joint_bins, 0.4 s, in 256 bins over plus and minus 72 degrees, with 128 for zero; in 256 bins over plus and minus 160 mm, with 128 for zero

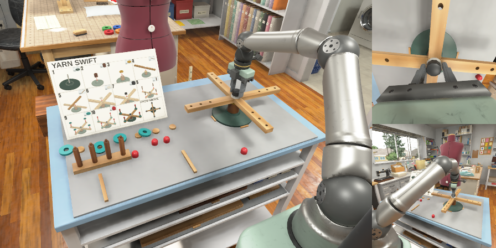R joints 38 53 47 71 -38 71 -91, 659 -140 131, 0 0 -100, -98 -18 0, 42. Torso joints 507. Base. Camera -119 496 714, 70 -36 -62, -42 -91 5

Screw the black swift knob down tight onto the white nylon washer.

128 128 128 128 128 128 126 62 128 128 128 128
